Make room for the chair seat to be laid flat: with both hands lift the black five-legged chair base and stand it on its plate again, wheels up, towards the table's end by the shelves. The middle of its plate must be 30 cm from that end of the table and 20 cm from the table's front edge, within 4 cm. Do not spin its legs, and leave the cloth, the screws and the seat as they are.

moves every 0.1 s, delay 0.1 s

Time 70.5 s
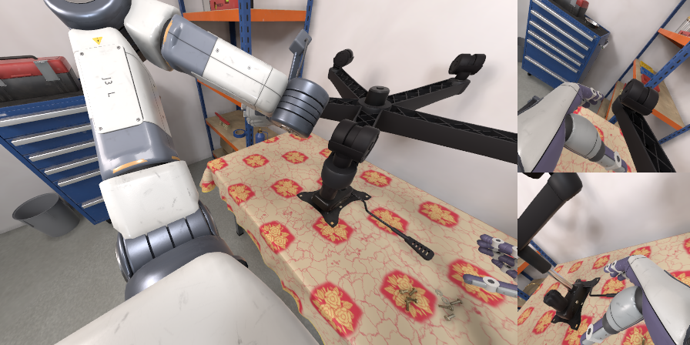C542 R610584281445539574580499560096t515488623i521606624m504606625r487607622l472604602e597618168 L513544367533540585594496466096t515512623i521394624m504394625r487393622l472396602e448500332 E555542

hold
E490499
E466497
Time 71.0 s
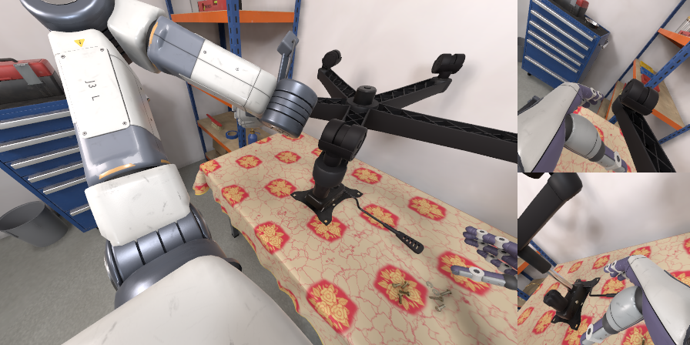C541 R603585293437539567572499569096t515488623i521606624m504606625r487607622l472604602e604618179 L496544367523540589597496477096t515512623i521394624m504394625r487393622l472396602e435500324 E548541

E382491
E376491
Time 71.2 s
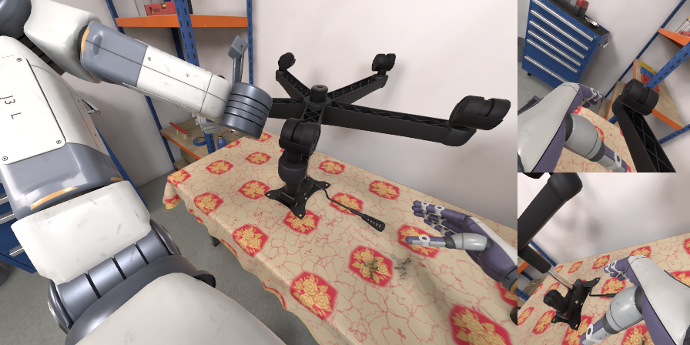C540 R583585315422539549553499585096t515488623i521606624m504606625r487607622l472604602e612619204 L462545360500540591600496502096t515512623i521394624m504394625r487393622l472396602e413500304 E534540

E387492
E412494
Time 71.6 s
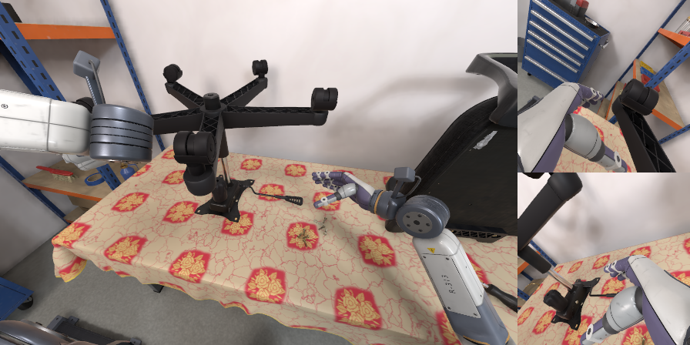C539 R540586338409539513514499599096t515488623i521606624m504606625r487607622l472604602e611619249 L411546330463540584591496542096t515512623i521394624m504394625r487393622l472396602e389501259 E510538

hold
hold
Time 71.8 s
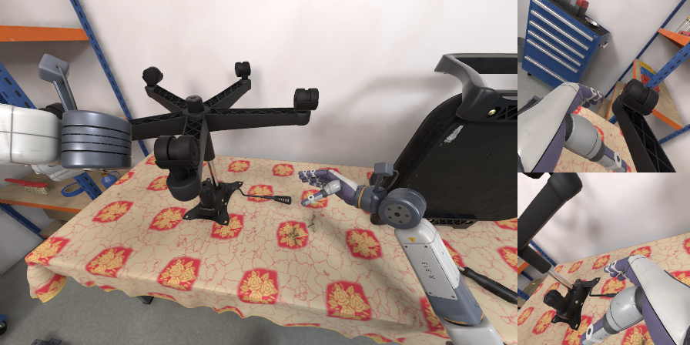C538 R537586339409539511511499599096t515488623i521606624m504606625r487607622l472604602e611619252 L408546327461540582589496545096t515512623i521394624m504394625r487393622l472396602e388501256 E508538

hold
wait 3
R500501500 L500497500
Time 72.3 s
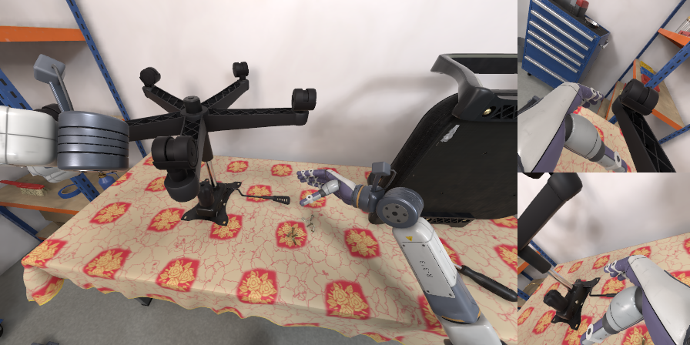C538 R537586339409539510511499599096t515488623i521606624m504606625r487607622l472604602e611619253 L408546327460540582589496545096t515512623i521394624m504394625r487393622l472396602e388501255 E508538

Re499496495 L500493500e500493500
Re499492492 L500488500e500487501
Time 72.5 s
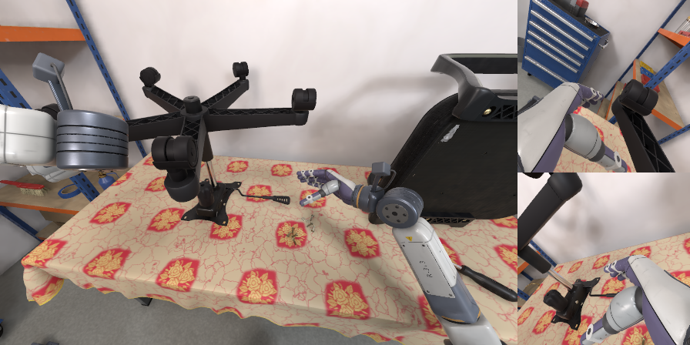C538 R537587339409539510511499599096t515488623i521606624m504606625r487607622l472604602e611620252 L408545327460541582589496545096t515512623i521394624m504394625r487393622l472396602e388501255 E508538

Re498488489 L500485500e500483501
Re498488489 L500484500e500482501
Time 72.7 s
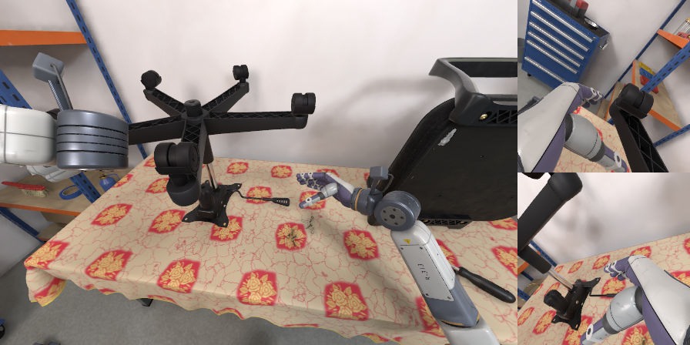C538 R536590339409539510511499599096t515488623i521606624m504606625r487607622l472604602e610621250 L407545327460540582589496545096t515512623i521394624m504394625r487393622l472396602e388501255 E508538

Re498487489 L500482500e500481501
Re498487490 L500482500e500482500
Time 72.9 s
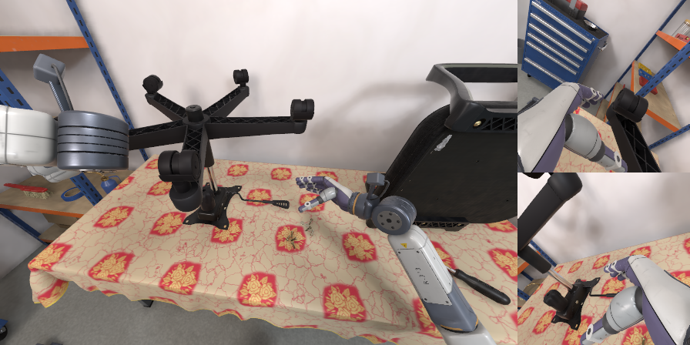C538 R537595339409539510511499599096t515488623i521606624m504606625r487607622l472604602e610622248 L407546327460540582589496545096t515512623i521394624m504394625r487393622l472396602e388501255 E508538

R500500500e498488491 L500484500e500483500
Re498489493 L500486500e500486500
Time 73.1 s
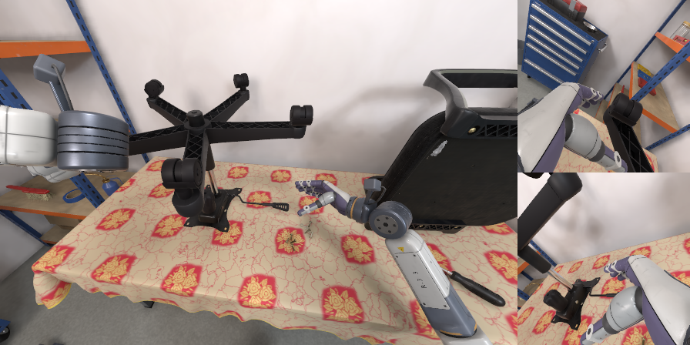C538 R537598339409539510511499599096t515488623i521606624m504606625r487607622l472604602e609623246 L407546327460541582589495545096t515512623i521394624m504394625r487393622l472396602e388501255 E508538

R500500500e499492495 L500490500e500490500
Re499495497 L500494500e500494500
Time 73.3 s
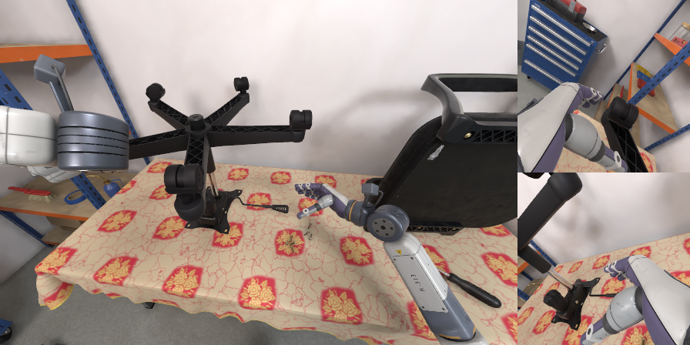C538 R537600339409539510511499599096t515488623i521606624m504606625r487607622l472604602e609624244 L408546327460540582589496545096t515512623i521394624m504394625r487393622l472396602e388501255 E508538

hold
hold
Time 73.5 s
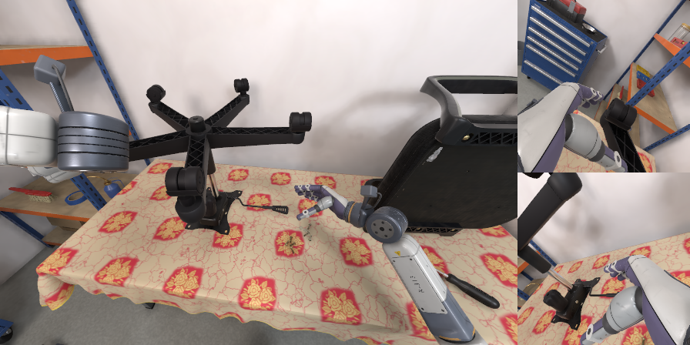C538 R536601339409539510511499599096t515488623i521606624m504606625r487607622l472604602e609624244 L408546327460541582589496545096t515512623i521394624m504394625r487393622l472396602e388501255 E508538

hold
B500499504
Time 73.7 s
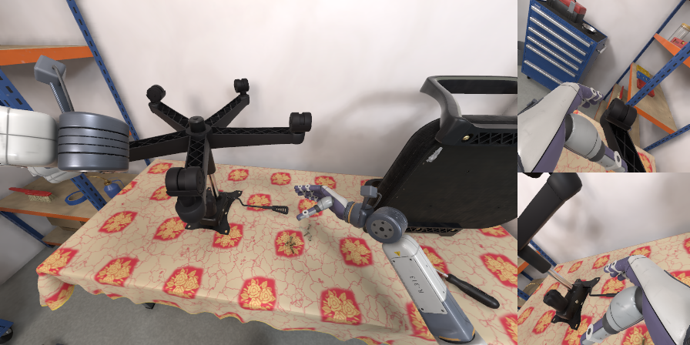C538 R537601339409539510511499599096t515488623i521606624m504606625r487607622l472604602e609624244 L408546327460541582589496545096t515512623i521394624m504394625r487393622l472396602e388501255 E508538

B500497514
B500495529
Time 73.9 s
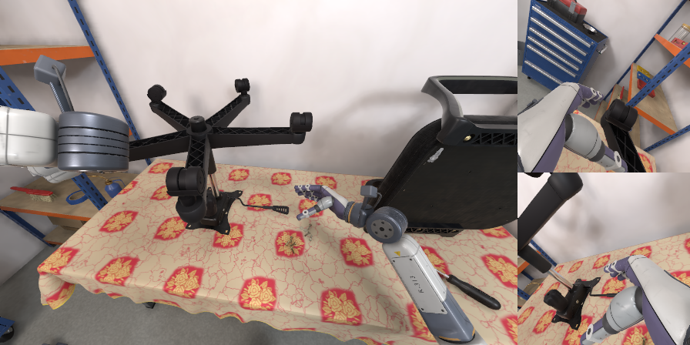C538 R537601339409539510511499599096t515488623i521606624m504606625r487607622l472604602e609624244 L407546327460541582589496545096t515512623i521394624m504394625r487393622l472396602e388501255 E508538

B500492543
B500490555
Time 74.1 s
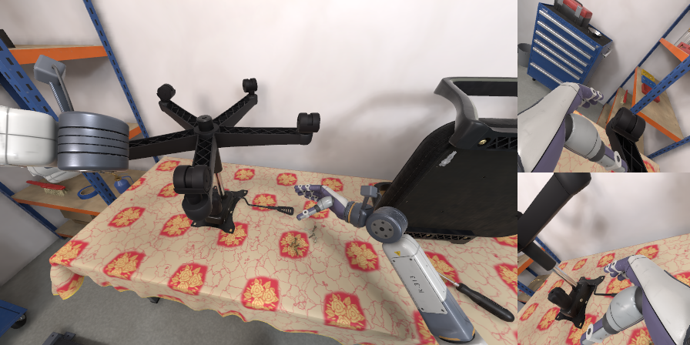C538 R536601339409539510511499599096t515488623i521606624m504606625r487607622l472604602e609624244 L407546327460540582589496545096t515512623i521394624m504394625r487393622l472396602e388501255 E508538

B499488564
B498487569
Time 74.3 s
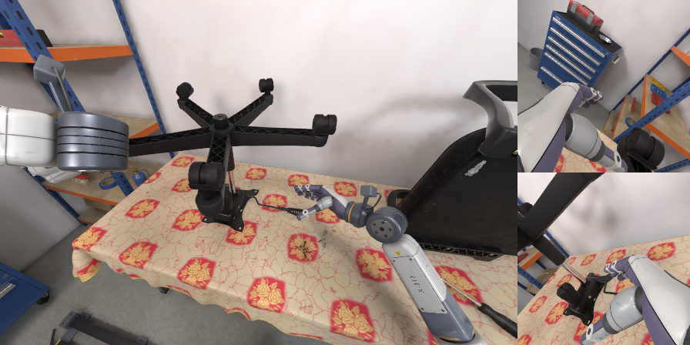C538 R536601339409539510511499599096t515488623i521606624m504606625r487607622l472604602e609624244 L407546327460541582589496545096t515512623i521394624m504394625r487393622l472396602e388501255 E508538

B498487571
B497487568
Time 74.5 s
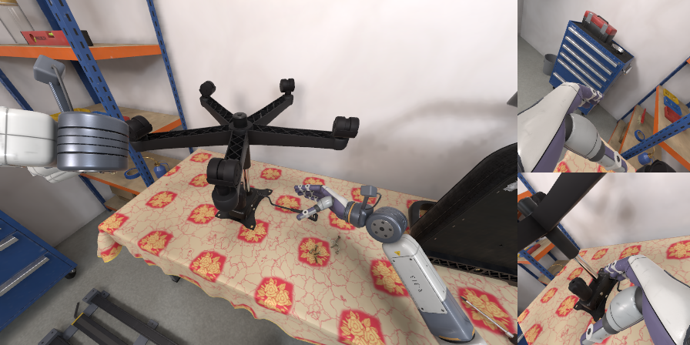C538 R536601339409539510511499599096t515488623i521606624m504606625r487607622l472604602e609624244 L407546327461540583589495545096t515512623i521394624m504394625r487393622l472396602e388501255 E508538

B496488563
B497490554
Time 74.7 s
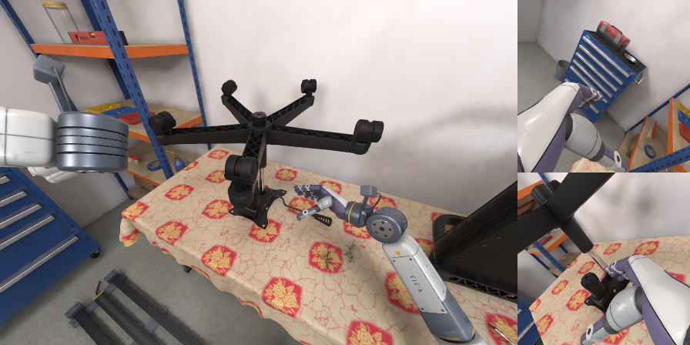C538 R536601339409539510511499599096t515488623i521606624m504606625r487607622l472604602e609624244 L408546327461541582589495545096t515512623i521394624m504394625r487393622l472396602e388501255 E508538

B498493542
B498496528
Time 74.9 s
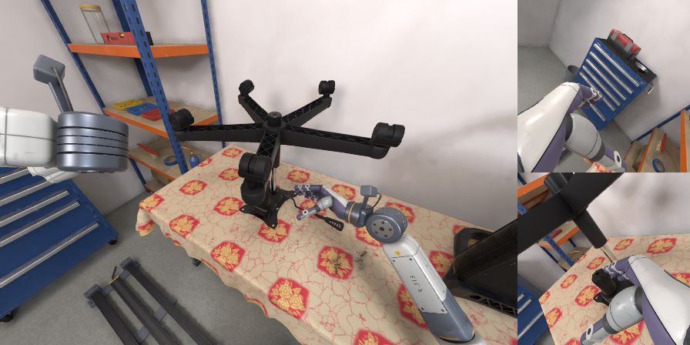C538 R536601339409539510511499599096t515488623i521606624m504606625r487607622l472604602e609624244 L407546327461540583589495545096t515512623i521394624m504394625r487393622l472396602e388501255 E508538

B499499512
hold
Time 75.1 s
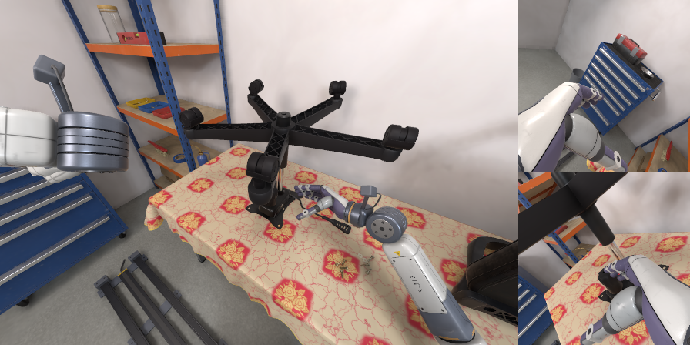C538 R537601339409539510511499599096t515488623i521606624m504606625r487607622l472604602e609624244 L408546327460540582589495545096t515512623i521394624m504394625r487393622l472396602e388501255 E508538

hold
hold
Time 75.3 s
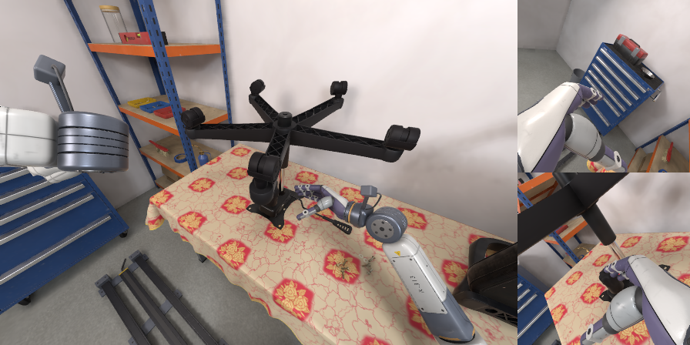C538 R537601339409539510511499599096t515488623i521606624m504606625r487607622l472604602e609624244 L408546327460540582589496545096t515512623i521394624m504394625r487393622l472396602e388501255 E508538

hold
hold
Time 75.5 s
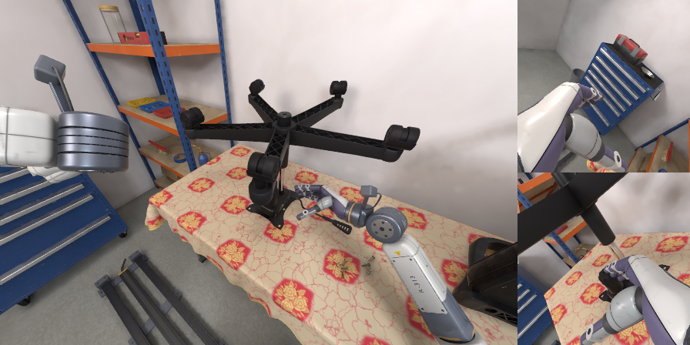C538 R536601339409539510511499599096t515488623i521606624m504606625r487607622l472604602e609624244 L407546327460540582589496545096t515512623i521394624m504394625r487393622l472396602e388501255 E508538

hold
L499503502499501498500
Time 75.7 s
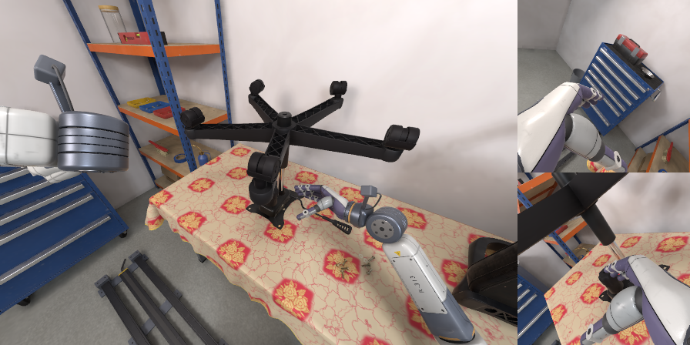C538 R537601339409539510511499599096t515488623i521606624m504606625r487607622l472604602e609624244 L408546327460540582589496545096t515512623i521394624m504394625r487393622l472396602e388501255 E508538

L497509506498503496500
L495517510496506492500e488512493
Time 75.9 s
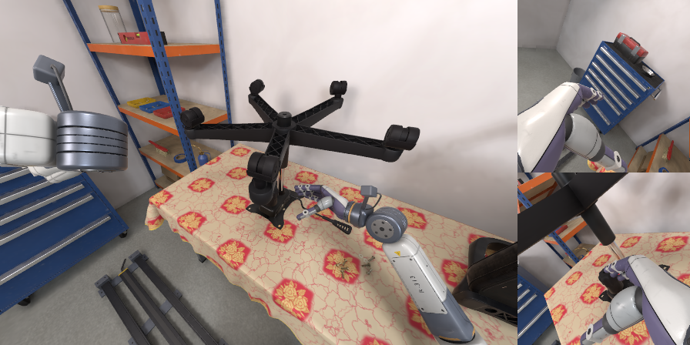C538 R536601339409539510511499599096t515488623i521606624m504606625r487607622l472604602e609624244 L407547328463543582590494544096t515512623i521394624m504394625r487393622l472396602e386503255 E508538

L495525514494509489500e484517490
L497530517494513486500e480524488
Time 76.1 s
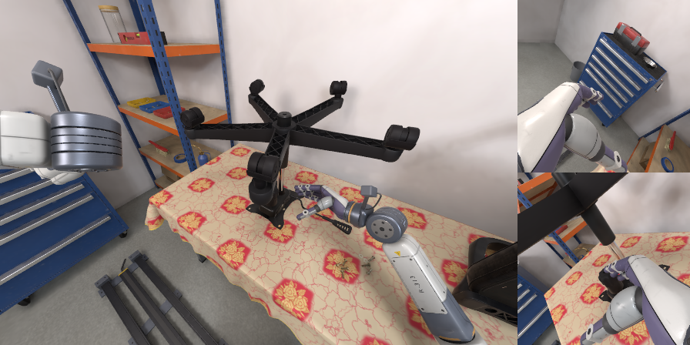C538 R537601339409539510511499599096t515488623i521606624m504606625r487607622l472604602e609624244 L406553331472549583592488538096t515512623i521394624m504394625r487393622l472396602e384506253 E508538

L502535521494517483500e476532488
L508537524495521482500e476538489
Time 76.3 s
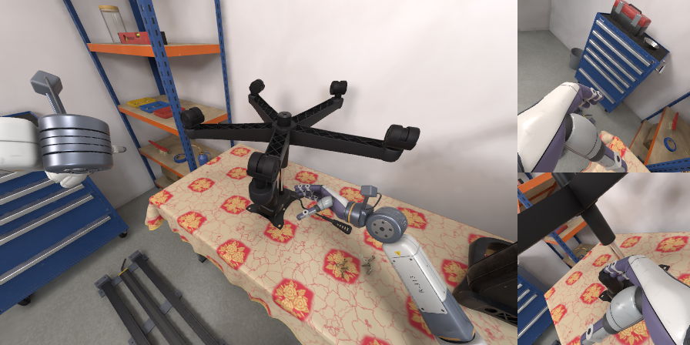C538 R537601339409539510511499599096t515488623i521606624m504606625r487607622l472604602e609624244 L407560335488554583594478528096t515512623i521394624m504394625r487393622l472396602e379513250 E508538

L516539527496525482500e476544491
L525537527499528482500e479548494
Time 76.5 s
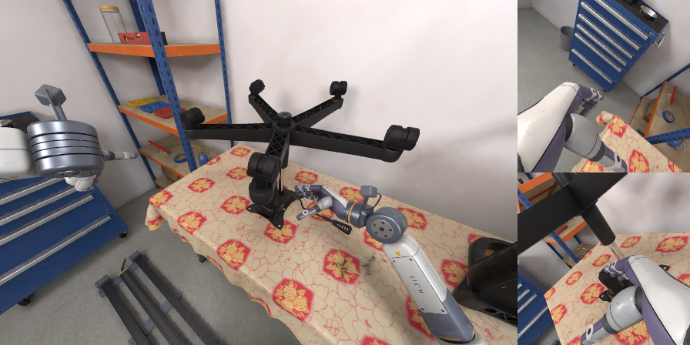C538 R537601339409539510511499599096t515488623i521606624m504606625r487607622l472604602e609624244 L411569341510557581593466512096t515512623i521394624m504394625r487393622l472396602e374522249 E508538

L534532527502530482500
L543527524506532483500
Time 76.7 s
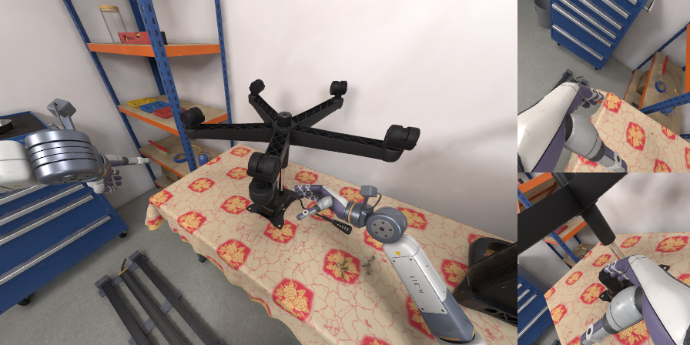C538 R537601339409539510511499599096t515488623i521606624m504606625r487607622l472604602e609624244 L418575346534553577589454492096t515512623i521394624m504394625r487393622l472396602e370532248 E508538

L549521521509532485500e489551504
L552514517511531487500e494548509
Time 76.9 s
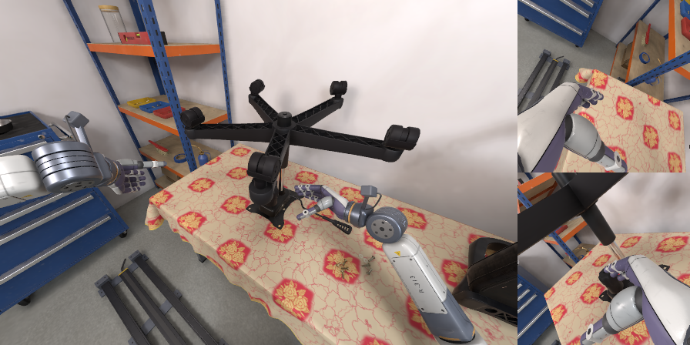C538 R537601339409539510511499599096t515488623i521606624m504606625r487607622l472604602e609624244 L429580351557543570579446469096t515512623i521394624m504394625r487393622l472396602e368543249 E508538

L552507513512528489500
L549503508513525491500
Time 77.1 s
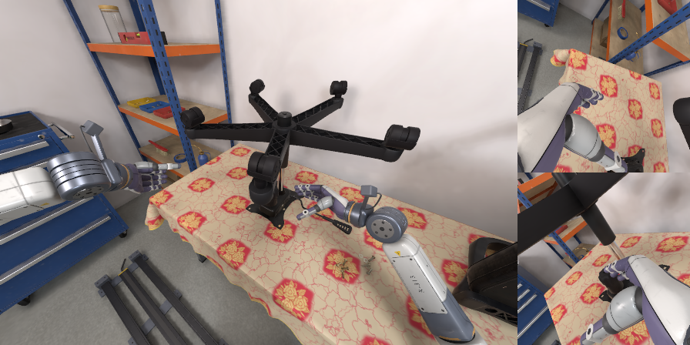C538 R537601339409539510511499599096t515488623i521606624m504606625r487607622l472604602e609624244 L441581353574532559565444449096t515512623i521394624m504394625r487393622l472396602e367552252 E508538

L543500504512521492500e501528513
L534498501510516494500e503519511
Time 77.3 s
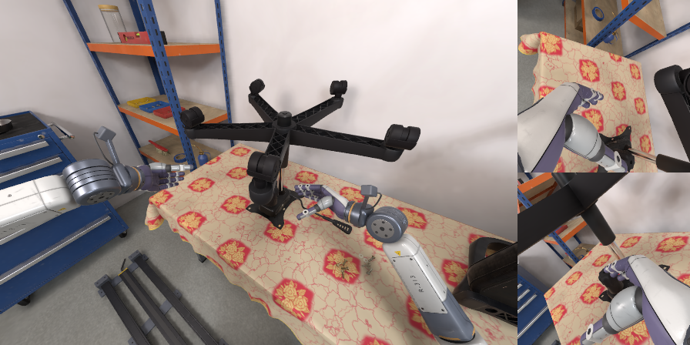C538 R537601339409539510511499599096t515488623i521606624m504606625r487607622l472604602e609624244 L451581354584523549553445435096t515512623i521394624m504394625r487393622l472396602e367559254 E508538

L525497500509512496500e503514508
L515499499505507497500
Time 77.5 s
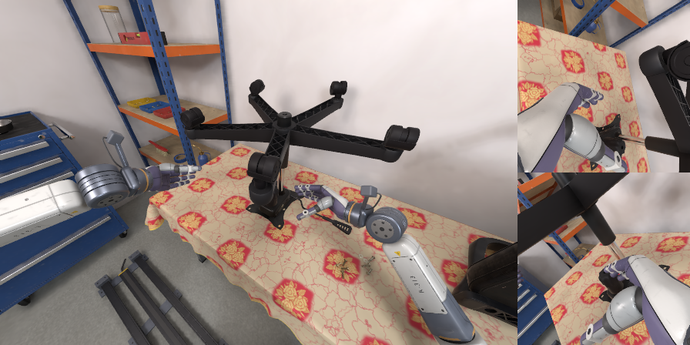C538 R537601339409539510511499599096t515488623i521606624m504606625r487607622l472604602e609624244 L457580354589517543545449427096t515512623i521394624m504394625r487393622l472396602e368562256 E508538

hold
hold
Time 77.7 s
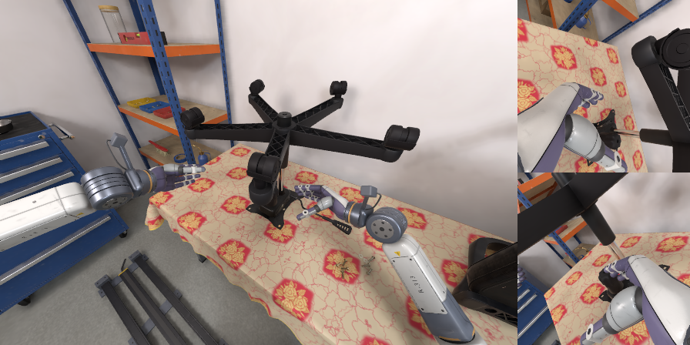C538 R537601339409539510511499599096t515488623i521606624m504606625r487607622l472604602e609624244 L458580354590515541543449425096t515512623i521394624m504394625r487393622l472396602e368563257 E508538

hold
R503501509501497499500t500511501i500489501m500488500r500488500l500491504 L507501507501503502500t500496501i500505501m500505500r500505500l500503502
